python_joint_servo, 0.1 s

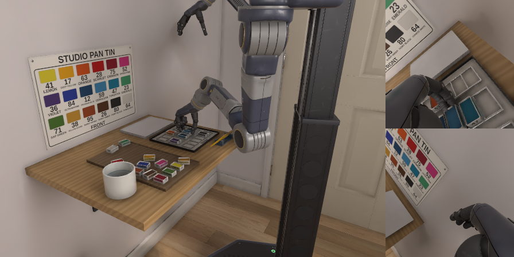R joints 92 88 -45 111 93 -98 18, 366 -383 409, 0 0 -100, 100 0 0, 96, tips 15 -12 123, 21 106 124, 4 106 125, -13 107 122, -28 104 102. L joints -78 15 20 89 -28 -72 38, 346 -150 30, 2 0 -100, -94 35 -1, 34, tips 15 -22 124, 24 -71 125, 7 -71 125, -10 -42 56, -22 -42 51. Torso joints 674. Base. Camera 117 965 495, 17 -91 -37, -98 -18 0
right.servo_j([1.608, 1.536, -0.781, 1.938, 1.619, -1.709, 0.320])
right.gripper.move(0.096)
right.move_thumb(0.015, -0.012, 0.123)
right.move_index(0.021, 0.106, 0.124)
right.move_middle(0.004, 0.106, 0.125)
right.move_ring(-0.013, 0.107, 0.122)
right.move_little(-0.028, 0.104, 0.102)
left.servo_j([-1.369, 0.267, 0.352, 1.545, -0.496, -1.264, 0.666])
left.gripper.move(0.034)
left.move_thumb(0.015, -0.022, 0.124)
left.move_index(0.024, -0.071, 0.125)
left.move_middle(0.007, -0.071, 0.125)
left.move_ring(-0.010, -0.042, 0.056)
left.move_little(-0.022, -0.042, 0.051)
torso.move(0.674)
base.move(0.000, 0.000, 0.000)

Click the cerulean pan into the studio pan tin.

left.servo_j([-1.369, 0.259, 0.350, 1.532, -0.497, -1.246, 0.677])
left.gripper.move(0.020)
left.move_thumb(0.019, -0.051, 0.115)
left.move_index(0.023, -0.057, 0.121)
left.move_middle(0.006, -0.058, 0.121)
left.move_ring(-0.011, -0.043, 0.056)
left.move_little(-0.021, -0.041, 0.052)
